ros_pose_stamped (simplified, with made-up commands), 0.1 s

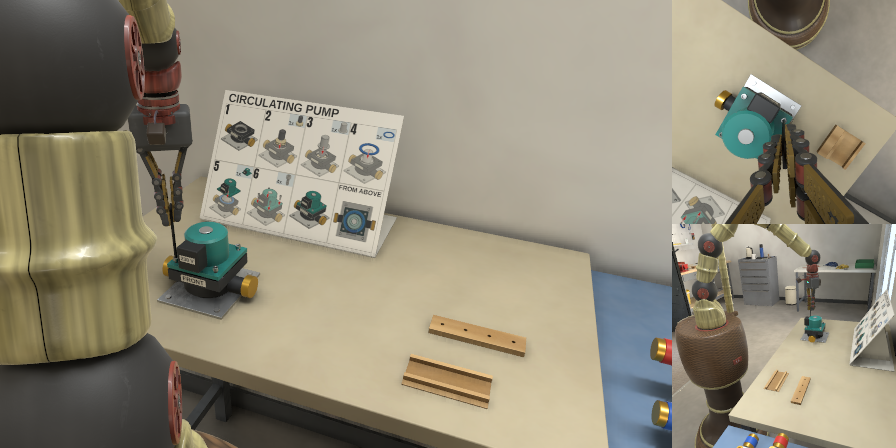R 435 427 172, -2 -1 -100, -77 64 1, 4. Base. Camera -78 -266 618, 72 49 -49, 58 -81 4
pose: {position: {x: 0.4352, y: 0.4266, z: 0.1715}, orientation: {x: 0.425, y: -0.905, z: 0.002, w: 0.010}}
gripper: {position: 0.0039}
base: {forward: 0.0000, left: 0.0000, turn_left: 0.000}

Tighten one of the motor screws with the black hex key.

pose: {position: {x: 0.4343, y: 0.4206, z: 0.1723}, orientation: {x: 0.236, y: -0.972, z: -0.005, w: -0.002}}
gripper: {position: 0.0000}
